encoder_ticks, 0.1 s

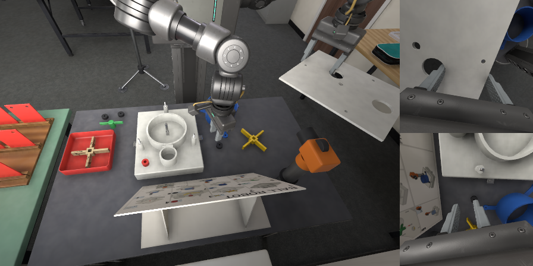R joints 103 -12 -114 65 -71 23 60, 560 41 152, 0 -1 -100, -95 -30 0, 30. L joints 145 47 -131 116 -78 33 -85, 440 373 336, -1 0 -100, -81 -59 1, 82. Torso joints 714. Base. Camera 918 -79 667, -57 10 -81, 11 99 5
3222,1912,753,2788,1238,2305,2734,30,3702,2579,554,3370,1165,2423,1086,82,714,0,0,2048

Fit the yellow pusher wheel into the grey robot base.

3222,1912,754,2790,1238,2303,2736,30,3707,2581,556,3376,1165,2417,1091,72,715,0,0,2121
